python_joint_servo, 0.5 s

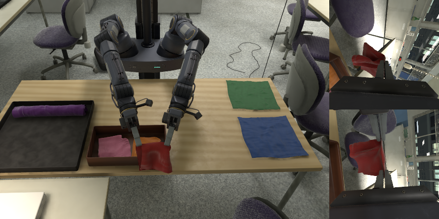R joints -8 80 9 30 -30 10 -82, 873 -10 190, 87 30 -40, 42 0 91, 4. L joints 3 75 23 37 -32 9 -94, 873 98 189, 87 -29 -40, 42 0 91, 2. Torso joints 474. Base. Camera 1501 63 927, -74 3 -67, 2 100 1
right.servo_j([-0.147, 1.400, 0.162, 0.515, -0.526, 0.168, -1.431])
right.gripper.move(0.004)
left.servo_j([0.059, 1.312, 0.394, 0.641, -0.557, 0.161, -1.648])
left.gripper.move(0.002)
torso.move(0.474)
base.move(0.000, 0.000, 0.000)

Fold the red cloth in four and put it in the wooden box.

right.servo_j([-0.150, 1.393, 0.151, 0.528, -0.525, 0.162, -1.421])
right.gripper.move(0.006)
left.servo_j([0.056, 1.307, 0.385, 0.650, -0.556, 0.157, -1.639])
left.gripper.move(0.000)
